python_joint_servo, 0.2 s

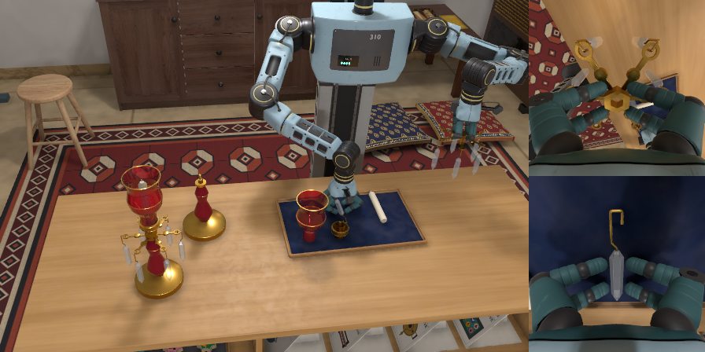R joints 64 23 -91 82 -112 76 -37, 471 -74 -1, 0 0 -100, 15 -99 0, 19, tips 19 -18 109, 19 18 109, -19 18 109, -19 -18 109. L joints 57 67 -47 123 -94 107 37, 397 278 231, 0 1 -100, 97 -23 0, 21, tips 19 19 109, 19 -19 109, -19 -19 109, -19 19 109. Torso joints 663. Base. Camera 1699 -316 1118, -78 0 -62, 0 100 1
right.servo_j([1.123, 0.409, -1.587, 1.434, -1.963, 1.328, -0.648])
right.gripper.move(0.019)
right.move_thumb(0.019, -0.018, 0.109)
right.move_index(0.019, 0.018, 0.109)
right.move_middle(-0.019, 0.018, 0.109)
right.move_ring(-0.019, -0.018, 0.109)
left.servo_j([1.004, 1.174, -0.822, 2.139, -1.641, 1.871, 0.643])
left.gripper.move(0.021)
left.move_thumb(0.019, 0.019, 0.109)
left.move_index(0.019, -0.019, 0.109)
left.move_middle(-0.019, -0.019, 0.109)
left.move_ring(-0.019, 0.019, 0.109)
torso.move(0.663)
base.move(0.000, 0.000, 0.000)

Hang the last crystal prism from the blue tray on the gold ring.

right.servo_j([1.113, 0.401, -1.593, 1.412, -1.970, 1.310, -0.656])
right.gripper.move(0.018)
right.move_thumb(0.019, -0.016, 0.109)
right.move_index(0.019, 0.016, 0.109)
right.move_middle(-0.019, 0.016, 0.109)
right.move_ring(-0.019, -0.016, 0.109)
left.servo_j([1.006, 1.169, -0.823, 2.133, -1.642, 1.874, 0.642])
left.gripper.move(0.007)
left.move_thumb(0.019, 0.011, 0.104)
left.move_index(0.020, -0.006, 0.100)
left.move_middle(-0.017, -0.007, 0.101)
left.move_ring(-0.018, 0.007, 0.101)
